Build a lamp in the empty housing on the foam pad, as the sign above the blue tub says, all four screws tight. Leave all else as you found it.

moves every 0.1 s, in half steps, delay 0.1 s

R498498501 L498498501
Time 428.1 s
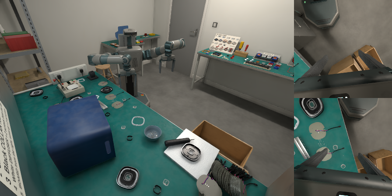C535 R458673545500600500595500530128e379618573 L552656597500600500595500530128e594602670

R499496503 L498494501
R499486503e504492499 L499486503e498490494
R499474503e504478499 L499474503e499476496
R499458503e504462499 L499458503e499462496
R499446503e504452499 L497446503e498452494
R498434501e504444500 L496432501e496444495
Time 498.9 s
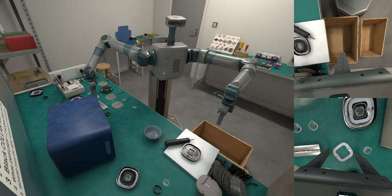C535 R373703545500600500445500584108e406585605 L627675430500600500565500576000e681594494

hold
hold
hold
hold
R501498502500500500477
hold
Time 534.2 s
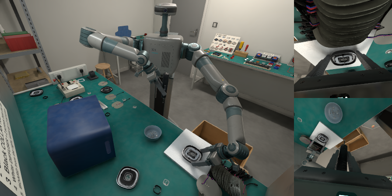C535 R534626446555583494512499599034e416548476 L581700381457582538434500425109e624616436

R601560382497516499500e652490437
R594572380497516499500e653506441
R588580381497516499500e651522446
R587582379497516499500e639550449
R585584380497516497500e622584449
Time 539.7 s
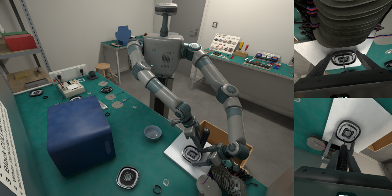C535 R582674381551583478538501592034e492589455 L581700381457582538434500425109e624616436

hold
hold
hold
hold
hold
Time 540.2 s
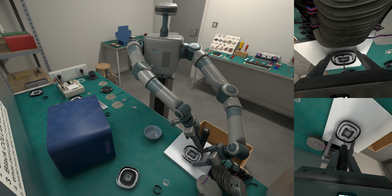C535 R582674381551583478538501592034e492589455 L581700381457582538434500425109e624616436

hold
hold
hold
hold
hold
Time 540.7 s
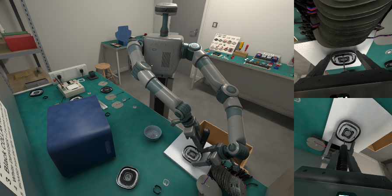C535 R582674381551583478538501592034e492589455 L581700381457582538434500425109e624616436

hold
hold
hold
hold
hold
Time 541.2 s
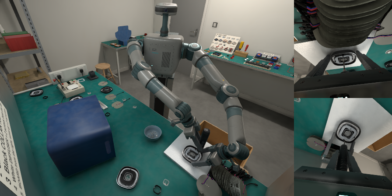C535 R582674381551583478538501592034e492589455 L581700381457582538434500425109e624616436

hold
hold
hold
hold
hold
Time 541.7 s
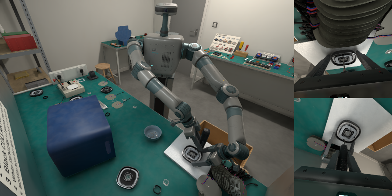C535 R582674381551583478538501592034e492589455 L581700381457582538434500425109e624616436

hold
hold
hold
hold
hold
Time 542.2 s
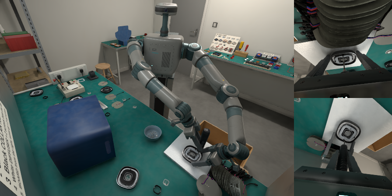C535 R582674381551583478538501592034e492589455 L581700381457582538434500425109e624616436

hold
hold
hold
hold
hold
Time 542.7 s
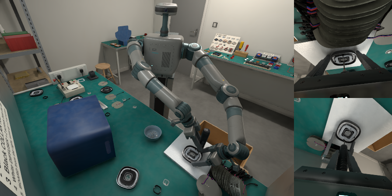C535 R582674381551583478538501592034e492589455 L581700381457582538434500425109e624616436

hold
hold
hold
hold
hold
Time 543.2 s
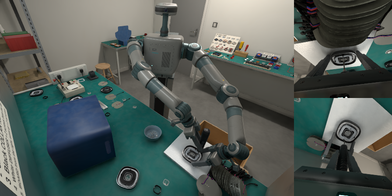C535 R582674381551583478538501592034e492589455 L581700381457582538434500425109e624616436

hold
hold
hold
hold
hold
